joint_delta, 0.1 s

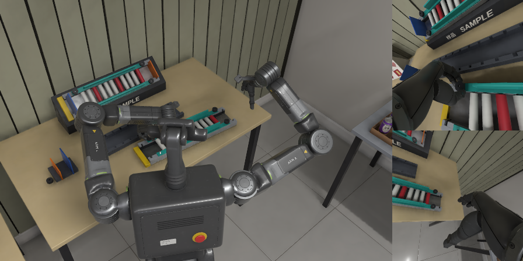R joints 119 71 -72 105 -94 94 -147, 473 -368 267, 0 0 -100, 100 0 0, 96, tips 15 -12 123, 21 106 124, 4 106 125, -13 107 122, -28 104 102. L joints 117 10 -109 97 80 -99 135, 508 48 55, 0 0 -100, -62 -79 0, 17, tips 19 -32 124, 24 -65 125, 6 -62 124, -9 -40 59, -21 -39 53. Torso joints 188. Base. Camera -640 95 1260, 69 -15 -71, -19 -98 3

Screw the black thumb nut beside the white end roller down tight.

R500500500499500500500500t500500500 L506529498544454546421485t499467485i497518494m500511495r499499499l500500499 B500500500
